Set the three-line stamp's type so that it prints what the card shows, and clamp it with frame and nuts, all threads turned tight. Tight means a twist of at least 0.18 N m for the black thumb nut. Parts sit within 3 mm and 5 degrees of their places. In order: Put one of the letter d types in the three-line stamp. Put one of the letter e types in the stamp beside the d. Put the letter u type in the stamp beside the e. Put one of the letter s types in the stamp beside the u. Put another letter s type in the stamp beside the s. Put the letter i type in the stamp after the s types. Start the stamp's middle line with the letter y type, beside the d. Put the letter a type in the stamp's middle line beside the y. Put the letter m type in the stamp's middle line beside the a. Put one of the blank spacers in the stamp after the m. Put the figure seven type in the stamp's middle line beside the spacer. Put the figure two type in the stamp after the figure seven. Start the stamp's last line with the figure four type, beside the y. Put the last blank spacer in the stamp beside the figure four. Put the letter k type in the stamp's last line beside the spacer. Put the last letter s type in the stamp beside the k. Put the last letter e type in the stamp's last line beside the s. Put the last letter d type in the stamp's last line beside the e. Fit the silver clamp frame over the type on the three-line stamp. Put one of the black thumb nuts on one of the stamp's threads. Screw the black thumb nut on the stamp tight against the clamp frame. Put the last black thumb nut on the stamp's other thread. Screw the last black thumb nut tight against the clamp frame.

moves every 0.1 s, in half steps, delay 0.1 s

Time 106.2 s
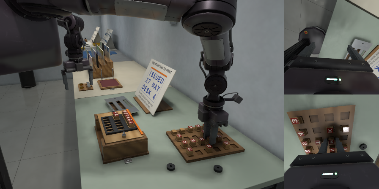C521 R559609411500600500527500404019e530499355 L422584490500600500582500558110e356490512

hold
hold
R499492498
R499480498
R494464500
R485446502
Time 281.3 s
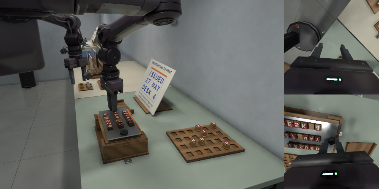C521 R469592444500600500450500587025e512495391 L416584510500600500559500581060e347489505

R499502497500614500500e496502505
R499502497500616500500e496498507
R499502497500616500500
R499502497500610500500e496502505
R501502498500584500500
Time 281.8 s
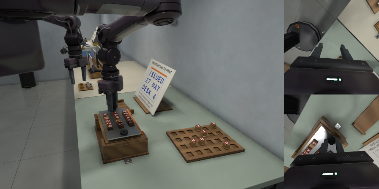C521 R469592444500600500548500588025e512496390 L416583510500600500559500581060e347489505

R501502498500554500500e496502505
R501502498500542500500
R501502498500538500500
R501502498500538500500e496502505
R501502498500540500500e495490509
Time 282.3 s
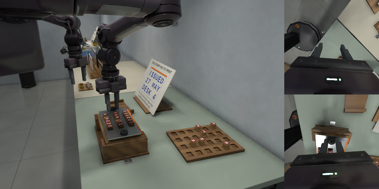C521 R469592444500600500588500548025e512497390 L416583510500600500559500581060e347489505

R501502498500540500500
R501502498500538500500
R501502498500538500500
R501502498500538500500e500504500
R501502498500538500500e499492504
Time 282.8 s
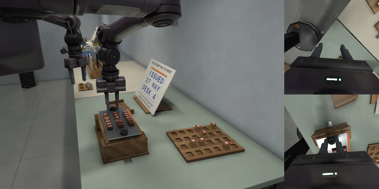C521 R469592444500600500599500513025e512497390 L416583510500600500559500581060e347489505

R501502498500544500500e499492504
R501502498500572500500e500504500
R501502498500592500500
R501502498500564500500
hold
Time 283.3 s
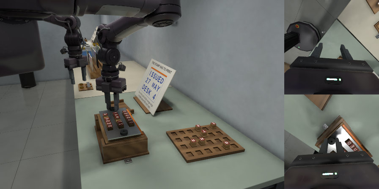C521 R469592444500600500590500456025e512497390 L416583510500600500559500581060e347489505

R501502498500504500500
hold
R501498498
hold
hold
hold
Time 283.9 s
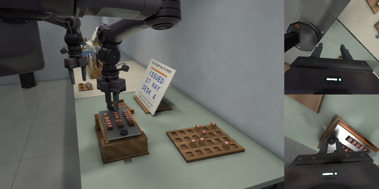C521 R469592444500600500585500447025e512498390 L416583510500600500559500581060e347489505

R499500497500500500510
hold
hold
hold
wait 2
R501498496500496500500
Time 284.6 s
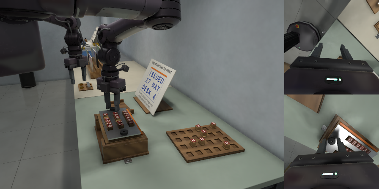C521 R468592444500600500585500447035e512498390 L416583510500600500559500581060e347489505

R501500496500462500500
R501502498500418500500
R499500497500396500500e497472510
R499498497500390500500
R501498498500390500500
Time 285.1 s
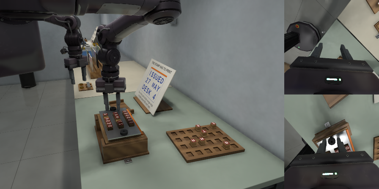C521 R469593444500600500600500507035e511495392 L416584510500600500559500581060e347489505

R501498496499390502500e495468511
R499500496499390502500
R499500497502390501500
R501500498502388501500e490470512
R501496498500388500500
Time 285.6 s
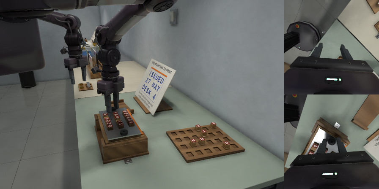C521 R468593444500600500543500590035e510487394 L416584510500600500559500581060e347488505

R501496498500390500500
R499498497500390500500e485466514
R499500496502390501500
R501500496502390501500
R501498498500390500500e478466516
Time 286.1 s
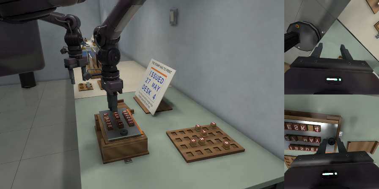C521 R468593444500600500442500582035e506478398 L416583510500600500559500581060e347489505

R501498498500390500500
R499498497500390500500
R499498497500390500500e489488507
R501498496502390501500e503504499
R501500496501390503500e503504499
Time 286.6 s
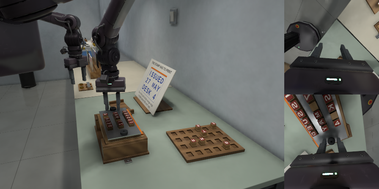C521 R468593444500600500401500490035e500470401 L416584510500600500559500581060e347489505

R501500498500390500500e497502503
R501498498500390500500e499506502
R499498497500390500500e499500502
R499500497500390500500e499500502
R499500497500390500500e502506501
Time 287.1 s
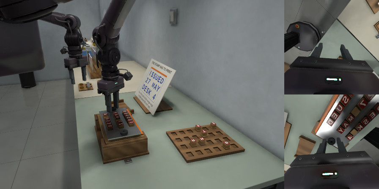C521 R469593444500600500460500408035e501470401 L416583510500600500559500581060e347489505

R501498498500392500500
R501498498500428500500
R499498496500472500500
hold
hold
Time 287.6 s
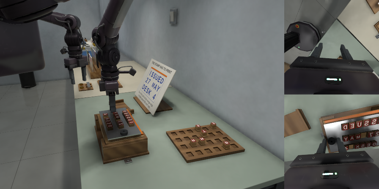C521 R468593444500600500523500403035e499469402 L416583510500600500559500581060e347489505

R501500498500502500465
hold
hold
hold
hold
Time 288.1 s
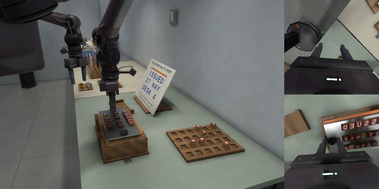C521 R469593444500600500522500403029e499469402 L416583510500600500559500581060e347489505

hold
R501498498500502500500
R499498497500536500500
R499498497502582501500
R501498496500604500500
R501498496500608500500
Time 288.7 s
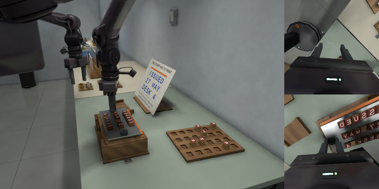C521 R468593444500600500492500400025e502472401 L416583510500600500559500581060e347489505

R499498497500608500500
R499498497500606500500
R499498497500584500500
R499498497500554500500
R499498497500540500500
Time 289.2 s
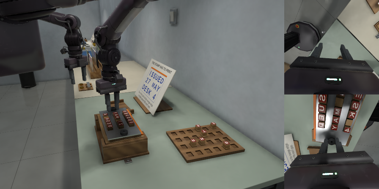C521 R469593444500600500414500449025e507481397 L416583510500600500559500581060e347489505

R499498497500536500500
R499498497500534500500
R499498497500538500500
R499498497500562500500
R499498497500590500500
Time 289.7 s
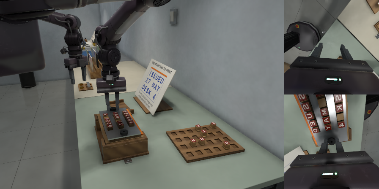C521 R469593444500600500401500484025e509484395 L416583510500600500559500581060e347489505

R501498498500604500500e506526494 Le506500500
R501498498500608500500
R501498498500608500500
R499498497500608500500
R499498497498608499500
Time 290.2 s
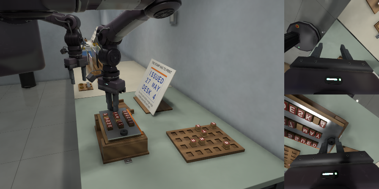C521 R469593444500600500430500571025e511492392 L416583510500600500559500581060e347489505

R499498497498606499500e501520496
R499498496500584500500
R499498496500556500500e500502500
R499498496498540499500e495488511
R499498497498536499500
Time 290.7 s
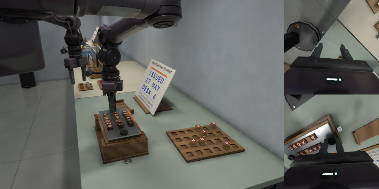C521 R469593444500600500507500600025e512497390 L416583510500600500559500581060e347489505

R499498497500534500500
R499498497500536500500
R501498498500560500500e496494507
R501498498500590500500e496494507
R501498498500606500500e500502500
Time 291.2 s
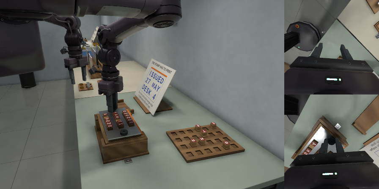C521 R469593444500600500547500588025e511496391 L416583510500600500559500581060e347489505

R499498496500608500500e500502500
R499498497500608500500e500502500
R499498497500610500500e499496502
R499498497500608500500
R499498497500606500500e502518494
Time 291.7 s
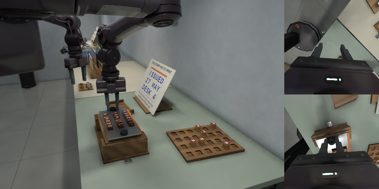C521 R469593444500600500600500506025e511496391 L416583510500600500559500581060e347489505

R501498496500572500500
R501498496500528500500
hold
hold
R501498498500500500510
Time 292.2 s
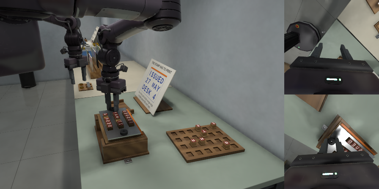C521 R468593444500600500589500454025e512499390 L416583510500600500559500581060e347489505

hold
hold
hold
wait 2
R499500496500482500500
R499500496500438500500
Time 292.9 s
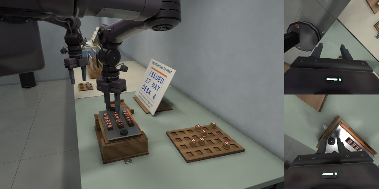C521 R469593444500600500590500456035e512499390 L416583510500600500559500581060e347489505

R499498497500404500500e497476510
R499498497500392500500
R499498497500390500500e494468513
R501498498500390500500
R501498498500388500500
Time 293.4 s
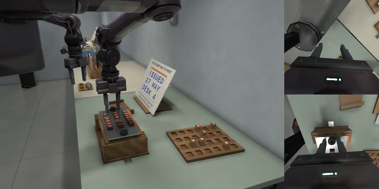C521 R469593444500600500589500545035e511493392 L416584510500600500559500581060e347489505

R499498496500390500500e492468512
R499500496499390502500
R501500498500390500500
R501500498500390500500e488468513
R501498498502390501500
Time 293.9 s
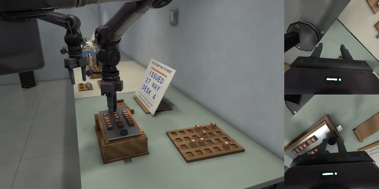C521 R468593444500600499504501600035e509485395 L416584510500600500559500581060e347488505

R499498497502390501500
R499498496500390500500e480466517
R501498496500390500500
R501498498500390500500
R501498498500390500500
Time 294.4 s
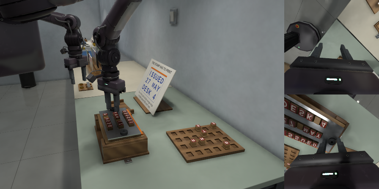C521 R469593444500600500415500553035e504475399 L416583510500600500559500581060e347489505

R499498497499390502500e487482508
R499498497499390502500e497498503
R501498498502390501500e497498503
R501500498502390501500e497500503
R501500498500390500500e499504502
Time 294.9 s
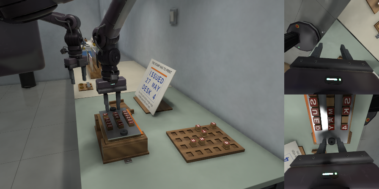C521 R469593444500600500412500452035e501471401 L416583510500600500559500581060e347489505

R499498497500390500500e497502503
R499498497500388500500e500500500
R499498496500388500500e503502499
R499498496500390500500e499500502
R501500498500408500500
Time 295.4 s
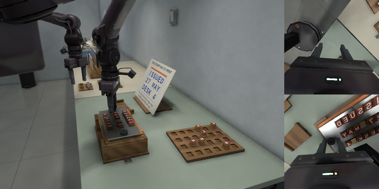C521 R469593444500600500499500400035e501471401 L416583510500600500559500581060e347489505

R501500498500450500500
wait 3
R501498498500500500465
hold
hold
R499500497
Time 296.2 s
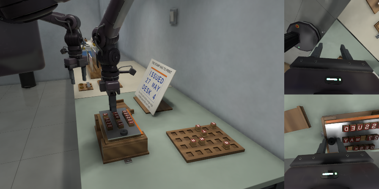C521 R469593444500600500531500405035e500469402 L416583510500600500559500581060e347489505

hold
hold
hold
hold
R499500496500518500500
R499500496500560500500
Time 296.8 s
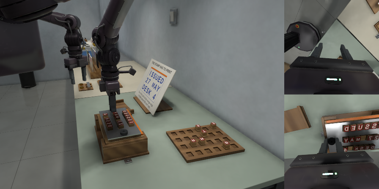C521 R469593444500600500531500405025e499469402 L416583510500600500559500581060e347489505

R499500496500596500500
R501500496500608500500
R501500498502612501500
R501500498502612501500
R499500497500610500500
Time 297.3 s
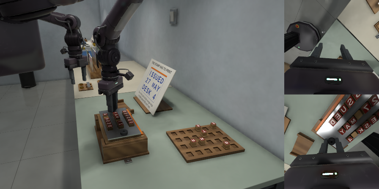C521 R469593444500600499450500413025e505477398 L416583510500600500559500581060e347489505

R499500497500610500500
R499500497500610500500e512530489
R499500497500610500500
R499500497501610498500
R501500498501610498500
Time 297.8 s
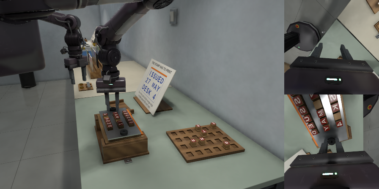C521 R469593444500600500400500501025e509486394 L416583510500600500559500581060e347489505

R501500498501610498500
R501500498501610498500e504524493
R501500498501610498500
R501500498498610499500
R501500498498612499500e497516501
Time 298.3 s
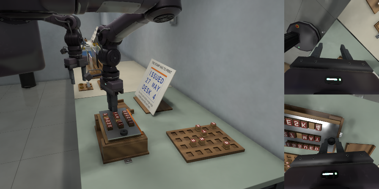C521 R469593444500600500451500587025e511494391 L416583510500600500559500581060e347489505

R499500497498610499500e496504505
R499500497498610499500e496504505
R499500496498610499500e499496504
R499500496498610499500e499496504
R499500496498610499500e496498507
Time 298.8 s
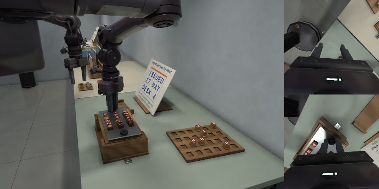C521 R469593444500600500552500585025e512496391 L416584510500600500559500581060e347489505

R499500496498610499500
R499500496500612500500e496500505
R499500496500612500500
R499500497500610500500e501514496
R499500497500592500500
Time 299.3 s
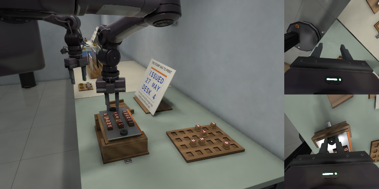C521 R469593444500600500600500496025e511497391 L416583510500600500559500581060e347489505

R499500497500550500500
hold
hold
R499500496500500500510
hold
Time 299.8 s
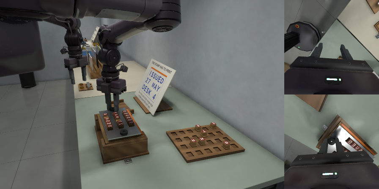C521 R469593444500600500589500454025e512499390 L416583510500600500559500581060e347489505

hold
hold
R501498498500496500500
R500498500500462500500
R500498500500418500500
